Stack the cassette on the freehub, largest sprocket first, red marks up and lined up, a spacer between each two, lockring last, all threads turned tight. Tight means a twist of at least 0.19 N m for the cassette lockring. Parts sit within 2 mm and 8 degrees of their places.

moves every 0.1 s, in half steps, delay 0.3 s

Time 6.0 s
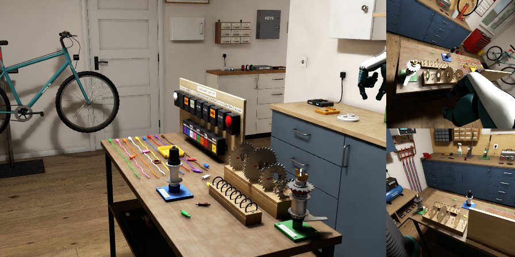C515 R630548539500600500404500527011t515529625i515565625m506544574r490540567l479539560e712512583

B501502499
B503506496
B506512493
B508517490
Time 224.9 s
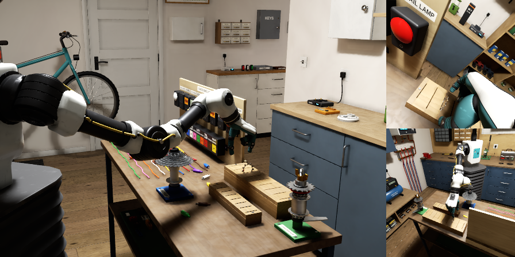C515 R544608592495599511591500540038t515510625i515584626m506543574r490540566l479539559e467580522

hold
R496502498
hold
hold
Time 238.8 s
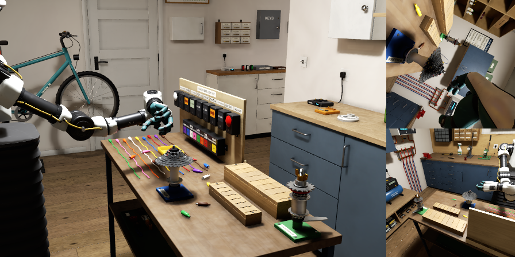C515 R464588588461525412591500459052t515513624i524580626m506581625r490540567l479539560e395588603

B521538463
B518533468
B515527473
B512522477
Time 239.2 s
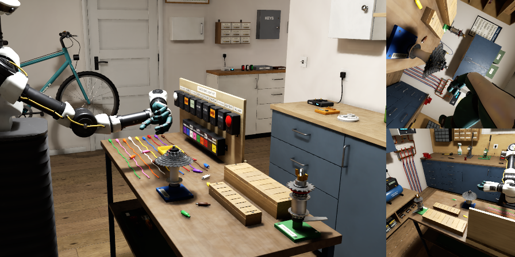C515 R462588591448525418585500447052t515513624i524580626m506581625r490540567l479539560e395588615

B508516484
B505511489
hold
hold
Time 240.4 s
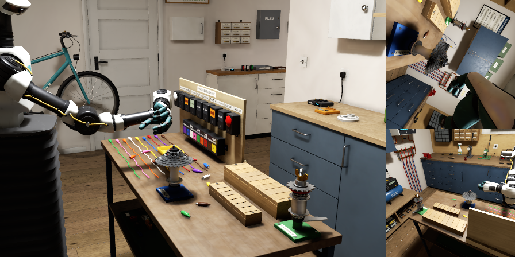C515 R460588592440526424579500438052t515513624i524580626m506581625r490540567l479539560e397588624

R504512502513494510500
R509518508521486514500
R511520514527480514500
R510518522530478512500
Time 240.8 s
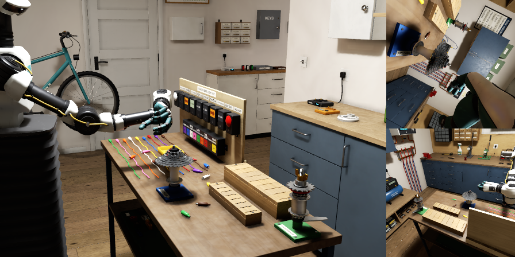C515 R461589592440526424579504439052t515513624i524580626m506581625r490540567l479539560e397588624

R511516527530476512500
R512514531530474512500
R512514534530472512500
R510514535529472510500
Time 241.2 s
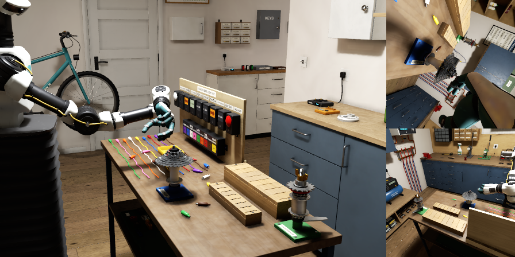C515 R464594595447535422585521452052t515513624i524580626m506581625r490540567l479539560e396588625

R512514534529472510500
R511514532529474510500
R511514532529472510500
R512516534529472510500
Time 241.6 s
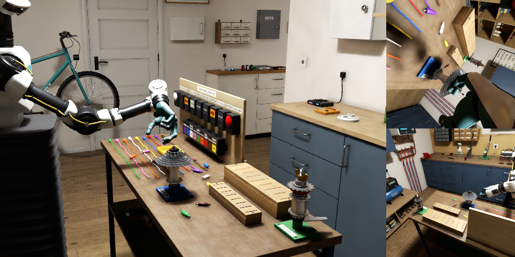C515 R467597600458546422589535472052t515513624i524580626m506581625r490540567l479539560e394589628

R512516534529472510500
R510516535528472509500
R510516535528472509500
R510518535529470507500
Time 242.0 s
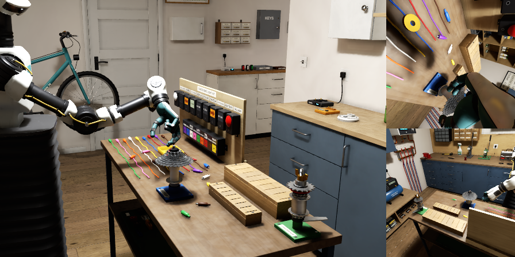C515 R470602608470560426589546500052t515513624i524580626m506581625r490540567l479539560e393589629

R512518534529470507500
R510518535529470507500
R510518535529470507500
R510518535528470506500
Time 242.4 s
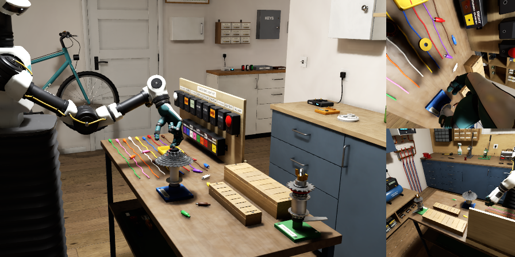C515 R473606614479570432584548523052t515513624i524580626m506581625r490540567l479539560e394589629

R510518535528470506500
R510518538528470506500
R510518538528470506500
R508520535526470507500
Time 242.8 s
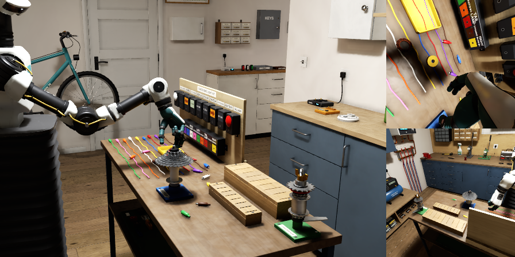C515 R476611622489583445573545552052t515513624i524580626m506581625r490540567l479539560e394589627

R506520533526468507500
R506520533525468506500
R505518532527468504500
R502518532527468504500
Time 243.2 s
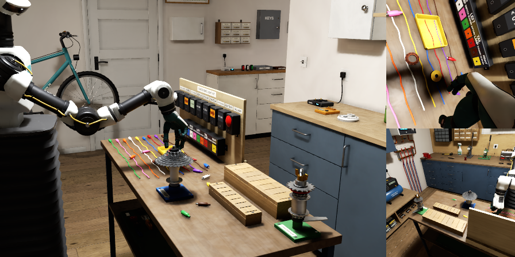C515 R479616630495591459557536573052t515513624i524580626m506581625r490540567l479539560e396589624

R501516530527468504500
R498516530527468504500
R497516528528470503500
R497522525530472502500
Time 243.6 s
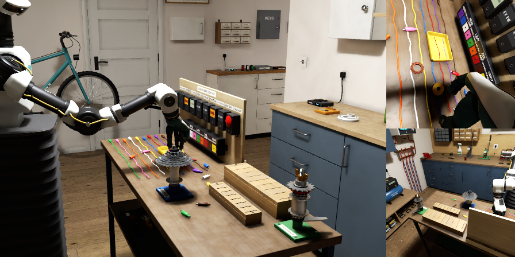C515 R481621637499597475538524590052t515513624i524580626m506581625r490540567l479539560e398587620

R496528524527474501500
R497536515518482501500
R496542508
R497530503503498500500
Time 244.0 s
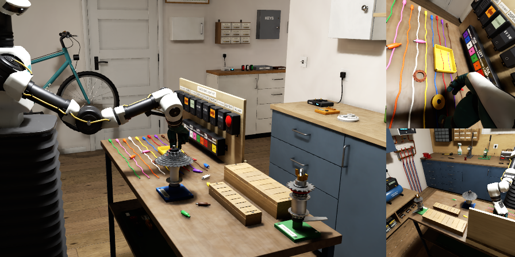C515 R481625643500600494518506598052t515513624i524580626m506581625r490540567l479539560e401586615

hold
hold
hold
R497498500
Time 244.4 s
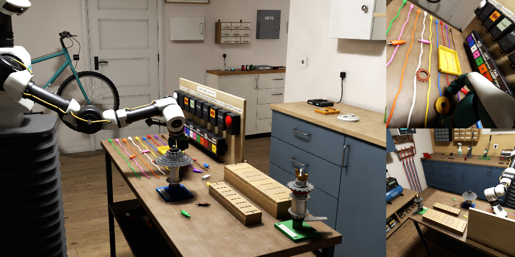C515 R481633644500600500512500599052t515513624i524580626m506581625r490540567l479539560e402584614

hold
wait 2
R496510501
R496522501
R496530501
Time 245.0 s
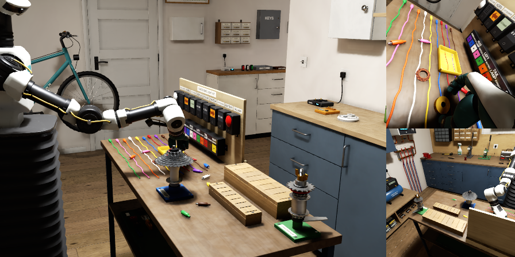C515 R481633644500600500512500599052t515513624i524580626m506581625r490540567l479539560e402584614

R498524501
R498514501
R497504500
hold
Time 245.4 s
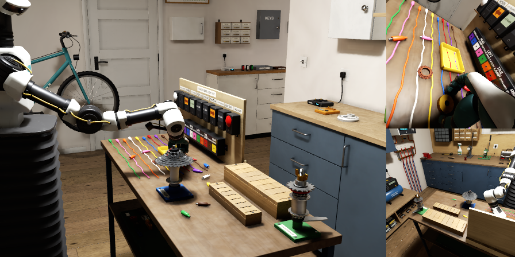C515 R481637644500600500512500599052t515513624i524580626m506581625r490540567l479539560e402584614

Rt500506500i500494500m500494500
Rt500512500i500488500m500488500
Rt500501500i500499500m500498500
R497496503t500506499i500498499m500498499r500500498l500500498
Rt501509498i500496499m500498499r500500497l501500497
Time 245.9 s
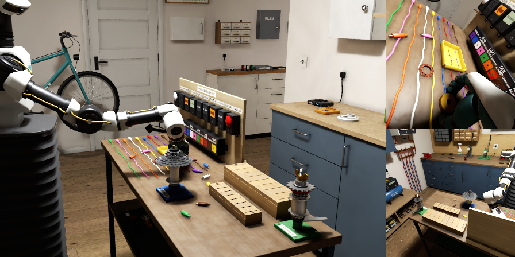C515 R481639644500600500512500599052t515513624i524580626m506580625r490540567l479539560e402584613

Rm500495499r500500497
Rr500500497l501501497
Ri499495499r500500497
Rr500500497l500500498
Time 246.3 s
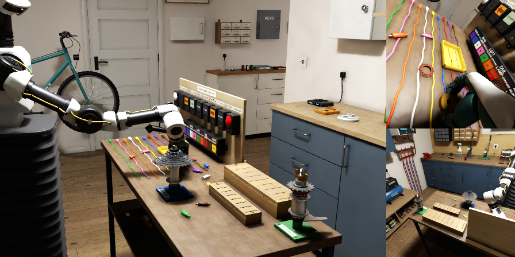C515 R481639644500600500512500599037t515522624i524573625m506574625r490540565l479539558e402584614

Rr500500497l500500498
R496490501r500500497l500500498
R496478501
R497464500r500501498l500501498
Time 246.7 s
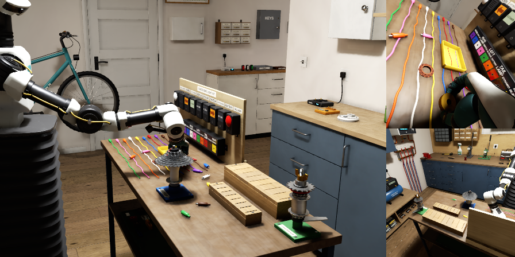C515 R481639644500600500512500599036t515522624i524572625m506573625r490540561l479540555e402584614

R498454501
R501442489
R505426471500498500500r499501499l500501499
R509422444500494503500
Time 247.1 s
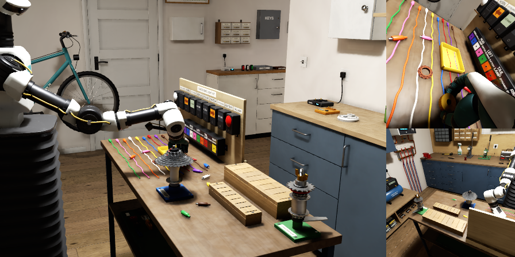C515 R480636644500600500512500599036t515522624i524572625m506573625r491540558l479540553e402585613

R514424422500494503500
R514430406500494503500r500501499
R510434404500494503500
R507432404500494503500
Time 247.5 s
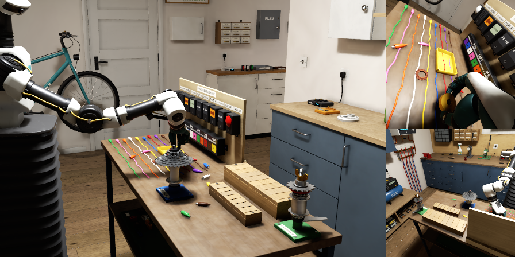C515 R482623639500600500510500599036t515522624i524572625m506573625r490541557l478541551e404582610

R507432407500496503500
R504432407500496503500
R502432403
R498434402500496500500
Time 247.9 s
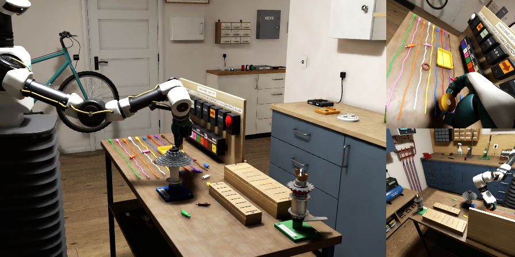C515 R485610619498600500506501600036t515522624i524572625m506572625r490542556l478542551e409574600

R495436401
R491436402500498497500
R486436403502498496500
R484452413501498494500
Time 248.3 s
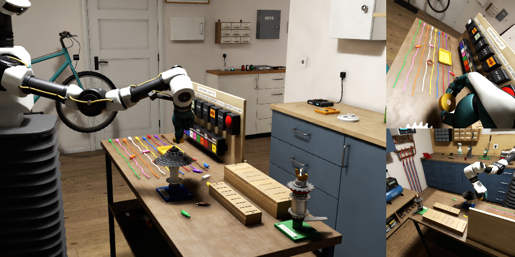C515 R486598600497600500504500600036t515522624i524572625m506572625r490542556l478542551e413562590

R483480431
R485512459499498498500
R489530483
R493530498
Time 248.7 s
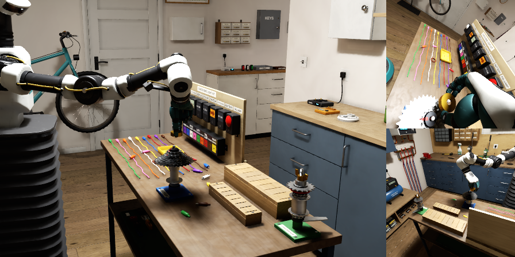C515 R485587580500600501502499600036t515522624i524572625m506572625r490542556l478542551e414550580

R495518504
hold
hold
hold
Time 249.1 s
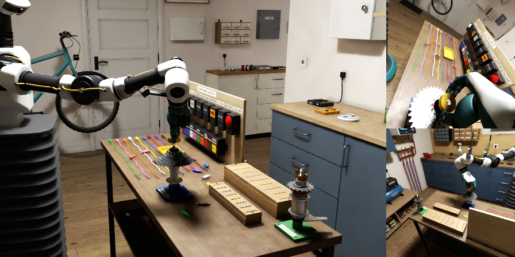C515 R484591575500600501501499600036t515522624i524572625m506572625r490542556l478542551e413551577

hold
hold
R490504500499504498500
R489512499497506497500
R489520499
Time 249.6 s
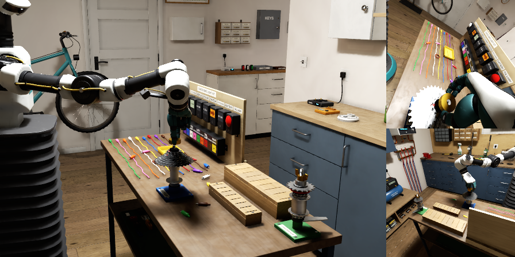C515 R484592575500600500502500600036t515522624i524572625m506572625r490542556l478542551e413550578

R494518502
R495516504
R495514504
hold
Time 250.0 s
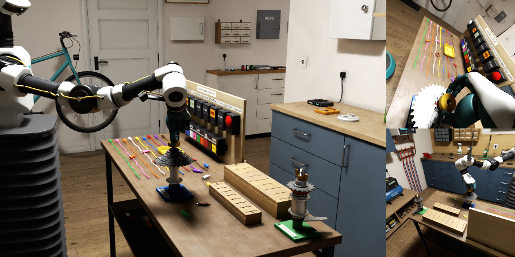C515 R483595574501600499504501600036t515522624i524572625m506572625r490542556l478542551e411559576

R494500502
hold
R496498501503500500500
hold
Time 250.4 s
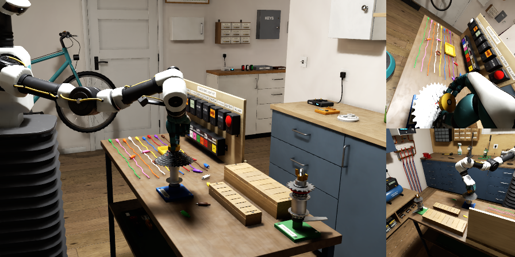C515 R483598574501600499504501600035t515522624i524572625m506572625r490542556l478542551e411560576

hold
R494498502t499507499r500501499
hold
hold
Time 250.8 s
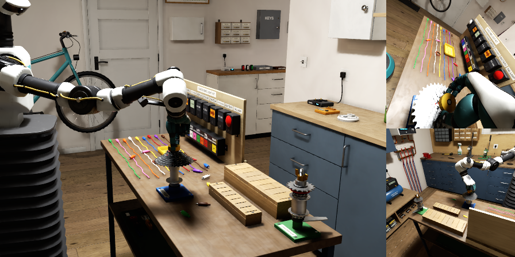C515 R483598574501600501504499600035t515522624i524572625m506572625r490542556l478542551e411559576

hold
R496498501500518500500t501513498i499493499m500494499r500500501
R496500501500538500500t502521495i499490498m500491497
R496500501500550500500t502522495i499489498m500490497
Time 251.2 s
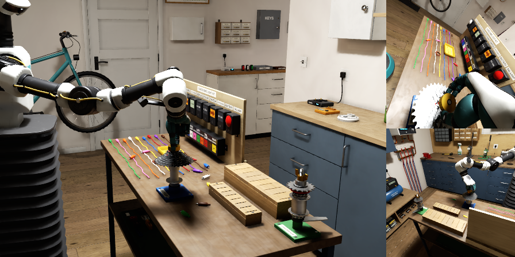C515 R483598574501600501504499600035t515522624i524572625m506572625r490543556l478542551e411559576

R496498501500550500500i499488498m500489497
R496498501500558500500r499500499
R496500501500578500500t504521495m499489497
R497500500501598502500
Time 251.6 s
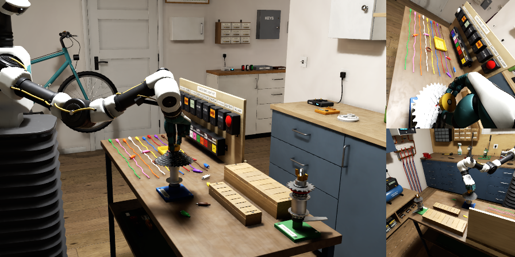C515 R483598574501600500528499596034t513523624i524571625m507572625r490543556l478542551e406570571

R497500500503610500500
R497500500502614499500
R497500503500618500500
R498500501500620500500
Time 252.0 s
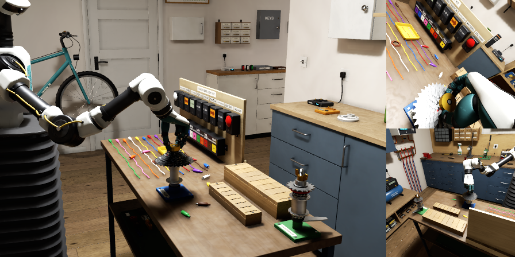C515 R483598574501600500574500567033t514523624i525572625m506572625r489543556l478542551e397583565

R498500501500618500500t503519495m500490497
R497500500500618500500
R497500500498620501500
R497500500498620501500
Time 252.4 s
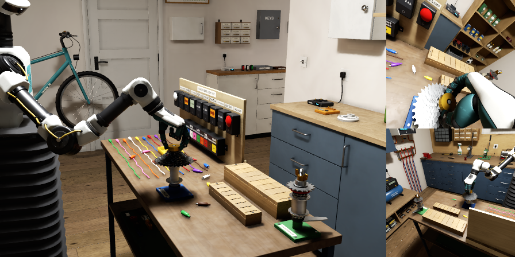C515 R483598575501600501600499496033t515523624i525571625m506571625r489543556l478542551e392594573

R496498501498618501500
R496498501498616501500
R496498501498612501500
R496498501498604501500t502517496i498491498m500493498
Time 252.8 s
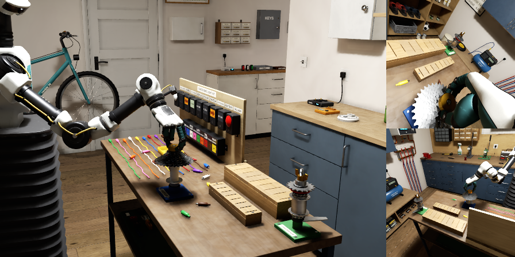C515 R483598575501600501573500432033t516522624i525571625m506571625r489543556l478542551e397594593

R496498501500576500500t501507499i499497499m500497499
R496498501500540500500t500499500i500501500m500501500
R496498501500512500500t500498500i500503500m500503500
R496498501500496500500t501496500i500505500m500505500
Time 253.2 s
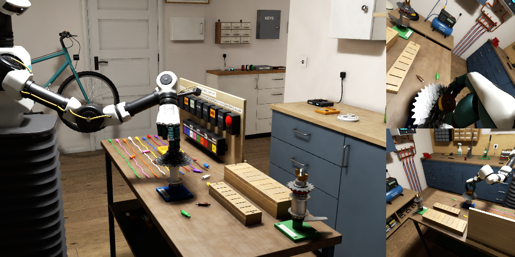C515 R483598575501600500500500400034t515522624i524571625m506571625r489543556l478542551e406580603

R496496501500464500500t500496500i500506500m500505500r500500503l500500502
R498496501500428500500i500504500r500499504l500499503
R497496500499404498500r500498507l501497504
R496494501499394498500l501498505
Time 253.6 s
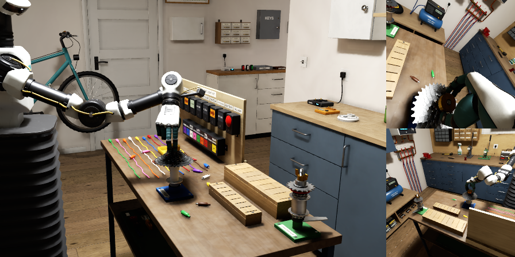C515 R483598574501600501493501400042t516518624i524575625m506575625r489543556l478542551e408576604

R496496501497390500500i499500500m500500501r500501503l500500503
R498496501497388500500t500501500r500500502l500501503
R498496501499388498500r500500502l501500502
R498496501500386500500l501500501
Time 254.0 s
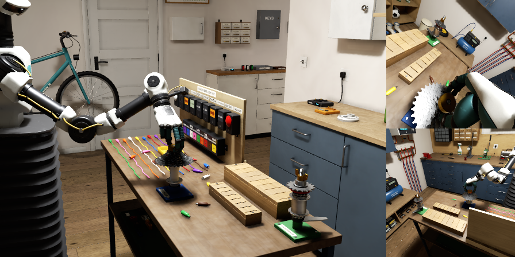C515 R483598574501600501555500417047t515516624i524578625m506577625r490541563l478539557e400590598

R497496503500386500500l501500501
R498496501500386500500r500499501l500500501
R496496501502388499500
R497494500502388499500
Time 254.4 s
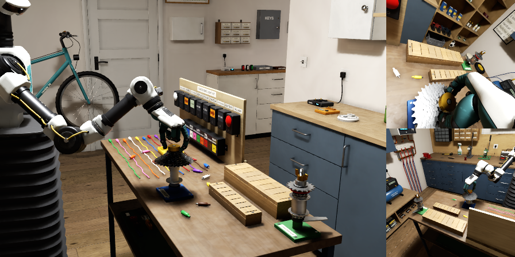C515 R483598574501600499598499479046t515516624i523578625m506577626r490541565l479539559e393596582

R498494501502390499500
R498494501500392500500
R498494501500402500500
R497494503500414500500
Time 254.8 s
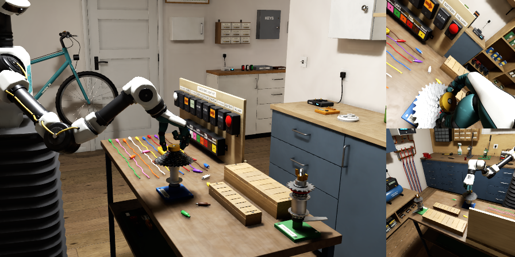C515 R483598574501600499589499545046t515517624i523578625m506577626r490540566l478539560e392589566

R497496503500426500500
R497496503500438500500t500505500i500495500m500494500
R495494504500466500500
Rt500505500i500495500m500494500
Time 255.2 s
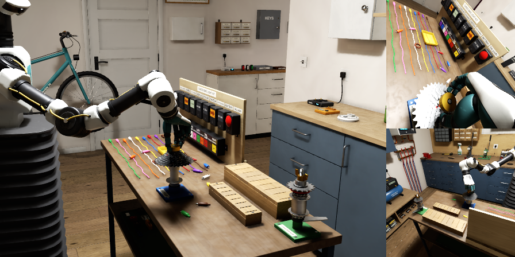C515 R483598574501600500542500591046t515517624i523578625m506577626r490540566l478539560e402576568

Rt500501500i500495500m500496500
R494496499500504500500i501500500m500498499
Rt500510498i500496499m500494498r500500499l501500499
R496496498499512498500t501519495i499493498m500490496r500500497l501500497
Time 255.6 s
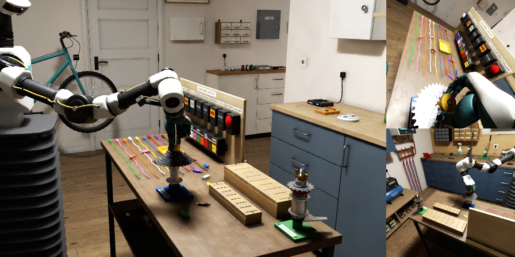C515 R483598575501600500515499599037t515520625i523572625m506572626r490540566l478539560e408566573

R497496500499536498500t502523494i498490498m499487496
R496496501500560500500r500500497l501500497
R496496501500578500500i499489498m499486496r500500497
R497496500500594500500l500500498
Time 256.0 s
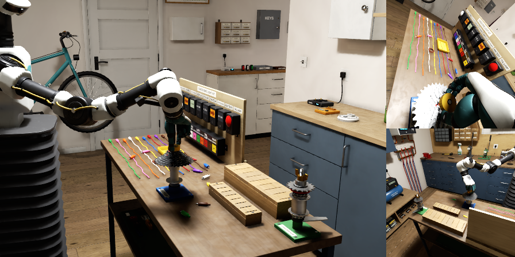C515 R483598574501600500519500598034t515522624i524571625m507572626r490540565l479539558e407568572

R497496500502604499500m500486495r500500497l500500498
R497496500502610499500
R497496500502612499500t502520495m500487496r500501497l500501498
R497496500500612500500
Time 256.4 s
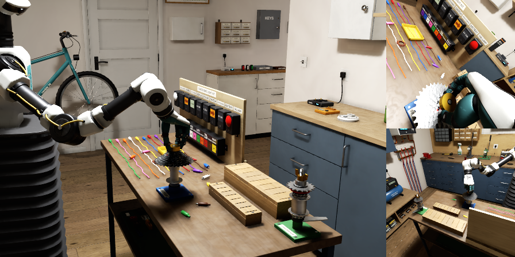C515 R483598575501600500569500572033t515523624i524571625m506571626r490540561l479540555e398582565

R497496500500614500500t501519496i498490498m500488496r500501498l500501498
R496496501500612500500t501518496r500501498
R496496501500612500500t500512497i499494498m500491497l500501498
R497496500498612501500m500492497r500501499
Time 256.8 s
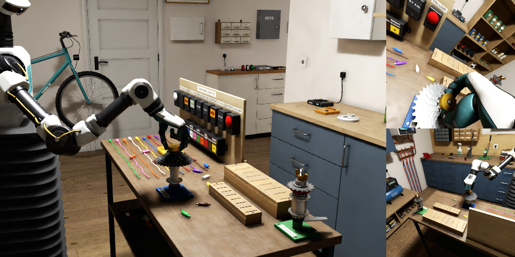C515 R483598575501600501600499504033t516523624i524571625m506571626r490541558l478541553e391593570

R497496500500612503500t500513497m500491497r500502499
R496494501498610501500t500516497i498493499
R496494501498610501500
R496494501498608501500m499491497
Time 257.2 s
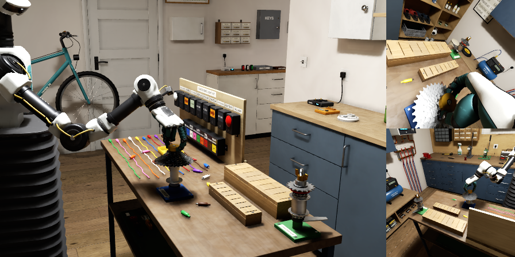C515 R483598575501600501575500434034t516522624i524571625m507571625r490542556l478542551e396595590

R494494499500596500500t501517496i499492498
R494494499499564498500t500515497i499493499
Rt500517496i499492498
Rt501519495i499491498m500490497
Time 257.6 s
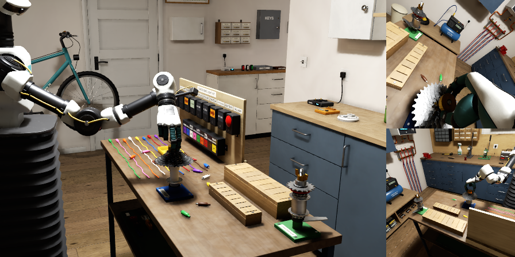C515 R483598575501600501511501401034t516522624i523571625m506571625r490543556l478542550e404584602

Rt501521495m500489497
hold
R496494501500500500500t500511498i499495499m500495498
R496494501500504500500t499500500i499500500m500500499
Rt500498500i500502500m500502500
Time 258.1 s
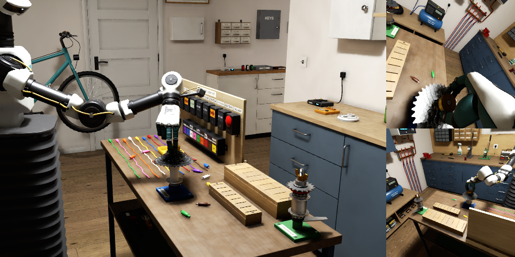C515 R483598575501600500491500400034t516522624i524571625m506570626r490543556l478542550e408576604

R496496501500498500500t500496500i500504500m500504500
R497498500500474500500t500495500i500506500m500506500r500499502l500499501
R498498501500438500500t499496500r500498506l501498505
R497498500500408500500t499499500i500502500r500499504l500499504
